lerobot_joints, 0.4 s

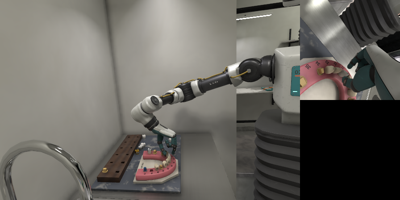R joints 0 72 96 108 -108 -125, 290 -463 91, 11 12 -99, -69 72 1, 11, tips 16 28 124, 15 66 125, 7 42 72, -10 42 64, -22 39 57. Torso joints 441. Base. Camera 898 -17 486, -74 -64 -19, -64 76 -9
{"j1.pos": 0.3, "j2.pos": 72.0, "j3.pos": 95.7, "j4.pos": 107.7, "j5.pos": -107.8, "j6.pos": -125.3, "grip.pos": 12, "thumb_x.pos": 15.7, "thumb_y.pos": 27.9, "thumb_z.pos": 124.3, "index_x.pos": 15.2, "index_y.pos": 65.8, "index_z.pos": 125.4, "middle_x.pos": 6.7, "middle_y.pos": 42.4, "middle_z.pos": 71.5, "ring_x.pos": -10.4, "ring_y.pos": 41.6, "ring_z.pos": 63.8, "little_x.pos": -21.8, "little_y.pos": 38.9, "little_z.pos": 57.5, "t1.pos": 441.1, "forward.pos": 0.0, "left.pos": 0.0, "turn_left.pos": 0.0}

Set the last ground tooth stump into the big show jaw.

{"j1.pos": 0.1, "j2.pos": 73.1, "j3.pos": 96.0, "j4.pos": 108.9, "j5.pos": -107.4, "j6.pos": -125.2, "grip.pos": 13, "thumb_x.pos": 14.8, "thumb_y.pos": 26.4, "thumb_z.pos": 124.2, "index_x.pos": 15.1, "index_y.pos": 67.0, "index_z.pos": 125.3, "middle_x.pos": 5.8, "middle_y.pos": 43.7, "middle_z.pos": 74.3, "ring_x.pos": -10.3, "ring_y.pos": 40.0, "ring_z.pos": 65.4, "little_x.pos": -21.2, "little_y.pos": 39.0, "little_z.pos": 59.1, "t1.pos": 441.1, "forward.pos": -0.1, "left.pos": -0.2, "turn_left.pos": 0.0}
